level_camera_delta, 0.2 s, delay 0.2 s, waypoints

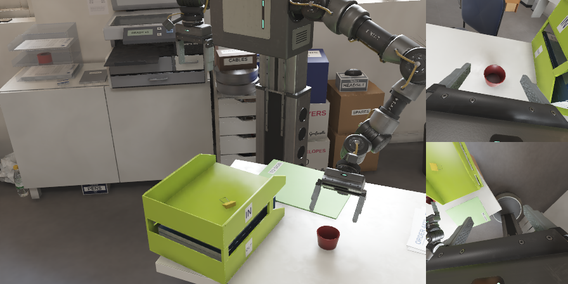R -73 419 1336, 0 100 0, -74 0 67, 110. L 301 755 1003, -43 51 -75, -86 0 50, 110. Camera 845, -2 46 89, 100 4 0

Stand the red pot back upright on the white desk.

R500500500 L507441514500500500500
